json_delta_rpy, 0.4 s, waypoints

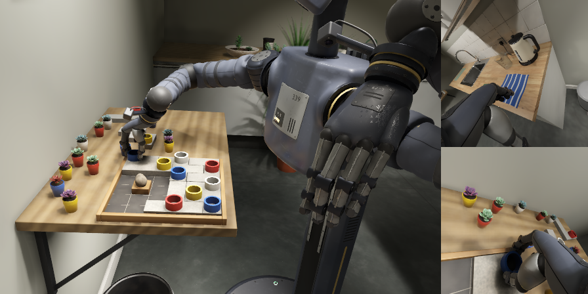R 472 -305 907, 0 6 -100, 56 -83 -5, 35, tips 16 21 124, 24 71 125, 6 72 125, -10 42 56, -22 42 51. L 317 412 1190, 0 0 -100, -90 -44 0, 96, tips 15 12 123, 21 -106 124, 4 -106 125, -13 -107 122, -28 -104 102. Camera 591 691 1410, -35 -83 -43, -93 36 6

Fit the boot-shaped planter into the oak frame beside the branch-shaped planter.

{"right": {"position": {"x": 0.1, "y": 0.0, "z": -1.1}, "rotation": {"roll": 0.0, "pitch": 0.0, "yaw": 0.5}, "grip": 0.40, "thumb": {"thumb_x": 0.0, "thumb_y": -2.2, "thumb_z": 0.2}, "index": {"index_x": 0.2, "index_y": 2.8, "index_z": 0.1}, "middle": {"middle_x": 0.0, "middle_y": 2.3, "middle_z": 0.3}, "ring": {"ring_x": -0.1, "ring_y": 0.2, "ring_z": -0.1}, "little": {"little_x": 0.3, "little_y": 0.0, "little_z": -0.1}}, "left": {"position": {"x": -0.6, "y": 0.1, "z": 0.1}}}
